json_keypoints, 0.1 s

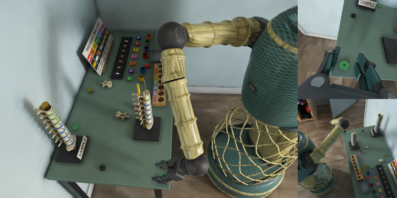R 708 174 68, 55 -34 -77, -52 -85 1, 52. Base. Camera 800 554 1063, -13 -63 -77, -96 28 -7
{"arm": {"points": [641.9, 214.8, 159.6, 726.1, 204.8, 67.5, 689.0, 143.7, 67.9]}, "base": [0.0, 0.0, 0.000]}

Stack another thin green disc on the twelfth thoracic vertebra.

{"arm": {"points": [642.3, 213.3, 146.4, 726.6, 204.1, 54.3, 690.0, 142.7, 54.7]}}
